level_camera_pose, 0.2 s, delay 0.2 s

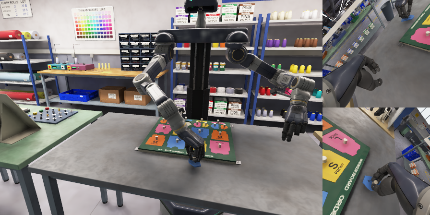R 133 467 698, 0 100 0, 92 0 -39, 4, tips 15 36 124, 24 55 125, 6 55 125, -10 40 61, -21 39 56. L 536 397 746, -1 100 0, 57 0 82, 22, tips 15 -28 125, 24 -65 125, 6 -66 126, -10 -40 66, -22 -39 59. Base. Camera 513, 0 33 94, 100 1 0
R533617425500600500592500461004t500500500i500500500m500500500r500500500l500500500 L634599437499600500557500582022t500500500i500500500m500500500r500500500l500500500 B500500500

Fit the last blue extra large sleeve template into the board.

R534609438499600500600501498000t500506499i499496499m500497498r500501498l500500498 L634599437500600500557500582022
